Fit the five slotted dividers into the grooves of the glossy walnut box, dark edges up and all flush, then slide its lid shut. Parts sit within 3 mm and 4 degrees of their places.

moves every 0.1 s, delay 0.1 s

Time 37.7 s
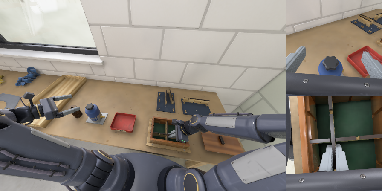C547 R541659306458591507516499599005e584541262 L402607335566536566570503429110e419539266

hold
hold
hold
hold
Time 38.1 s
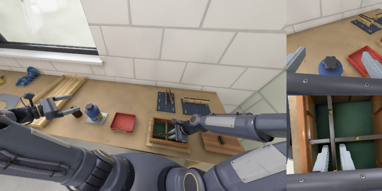C547 R541659306458591507516500599020e584541263 L402607335566536566570503429110e419539265

R501498498
R501494498
R501487499
R500473500
R500462501500501500500
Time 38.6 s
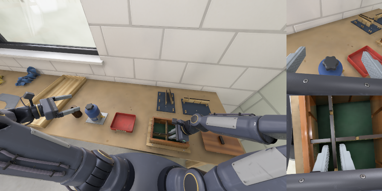C547 R541657306458591507516500599020e584540260 L402607335566536566570503429110e419539265

R502463508499504498500
R506472519498509495500
R511486538501517489500
R515496553505524484500
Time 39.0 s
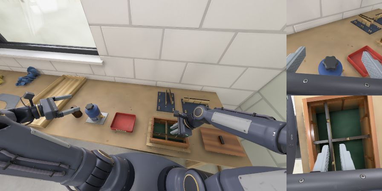C547 R542642311464593509525500597020e581537250 L402606335566536566570503429110e419539266

R517500565510530483500
R517499570514532486500
R516498570514532492500
R515498570511531499500
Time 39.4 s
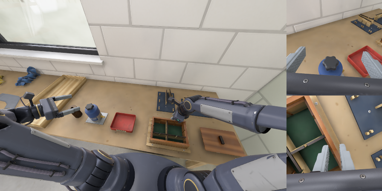C547 R549642338493595532560479577020e575538264 L402607335565536566570503429110e419539265

R515499568504530506500
R515500567497529511500
R514502561490527511500
R512502554485525510500
